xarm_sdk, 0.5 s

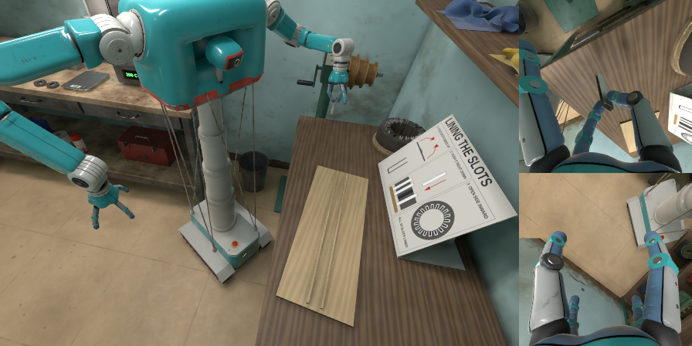R 102 -485 918, -25 2 -97, 87 45 -21, 126, tips 0 -73 123, 72 0 123, 0 72 123, -72 0 123. L 289 489 1036, 20 -15 -97, 59 81 0, 7, tips 0 12 123, 98 0 107, 0 -8 123, -97 0 107. Base. Camera 793 -501 1605, -49 51 -71, 69 72 3
right.set_servo_cartesian([102.1, -485.3, 918.1, -167.6, -7.2, 115.9])
right.set_gripper_position(850)
right.move_thumb(0.0, -72.6, 123.2)
right.move_index(72.4, 0.0, 123.3)
right.move_middle(0.0, 72.4, 123.3)
right.move_ring(-72.4, 0.0, 123.3)
left.set_servo_cartesian([289.3, 489.3, 1036.4, 179.9, 14.6, 143.9])
left.set_gripper_position(46)
left.move_thumb(0.0, 12.4, 123.3)
left.move_index(97.9, 0.0, 106.6)
left.move_middle(0.0, -7.8, 123.2)
left.move_ring(-96.8, 0.0, 107.4)
base.move(0.0, 0.0, 0.0)

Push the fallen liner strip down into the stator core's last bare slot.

right.set_servo_cartesian([100.9, -485.2, 918.3, -167.6, -7.2, 115.9])
right.move_thumb(0.0, -72.5, 123.2)
right.move_index(72.3, 0.0, 123.3)
right.move_middle(0.0, 72.3, 123.3)
right.move_ring(-72.3, 0.0, 123.3)
left.set_servo_cartesian([289.7, 488.4, 1036.3, 179.9, 14.6, 143.9])
left.set_gripper_position(37)
left.move_thumb(0.0, 9.4, 122.3)
left.move_index(97.8, 0.0, 106.7)
left.move_middle(0.0, -8.9, 123.3)
left.move_ring(-97.4, 0.0, 106.8)
base.move(0.1, 1.2, -4.1)
